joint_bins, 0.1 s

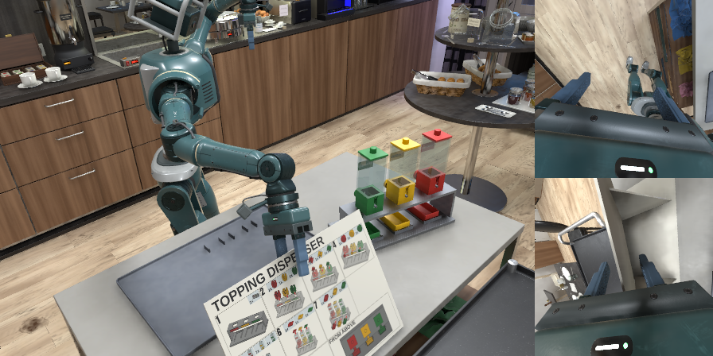R joints 88 86 -83 47 -117 69 113, 332 -853 232, 8 -55 -83, -51 70 -51, 52. L joints 156 65 -114 115 -50 111 -128, 300 291 430, 0 0 -100, 0 -100 0, 110. Torso joints 492. Base. Camera 269 -1509 831, 3 86 -50, 100 -7 -6

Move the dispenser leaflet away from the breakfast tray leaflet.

128 128 128 129 128 128 129 121 128 128 128 128 128 128 128 255 128 128 128 128
